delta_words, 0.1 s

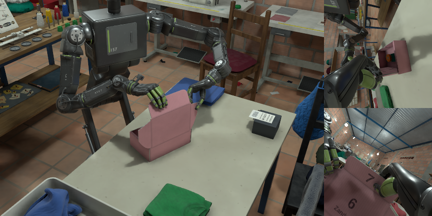R 22 800 1271, 66 61 -44, 51 -79 -34, 0, tips 16 40 122, 19 54 125, 4 50 124, -13 47 122, -27 49 110. L 166 880 1377, -15 71 -69, 98 -1 -22, 0, tips 15 -37 123, 20 -50 124, 5 -55 125, -12 -64 120, -28 -60 109. Base. Camera 1059, 1 54 84, 100 -2 0

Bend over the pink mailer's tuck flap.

R left 1 down 16 away 1 tipnear 7 tipright 6t503520490i500481492m501494497r500500500l500500500 L up 1 near 1 tipaway 0t503478490i500511495m500510495r500500500l500500500 B500500500
